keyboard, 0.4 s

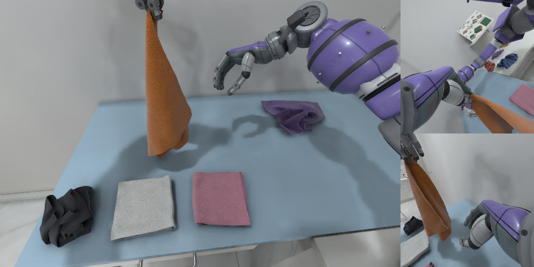R 65 239 407, -47 75 -46, -72 -2 69, 28, tips 15 25 125, 21 68 126, 4 68 125, -12 69 122. L -80 58 346, 36 93 11, -92 33 22, 0, tips 14 -43 125, 23 -54 127, 3 -45 123, -13 -47 122. Base. Head -6 46. Camera 1270, 0 72 70, 100 0 0

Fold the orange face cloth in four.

R> a10 r4 k3 j2 L> d1 s3 i1 e2 j1
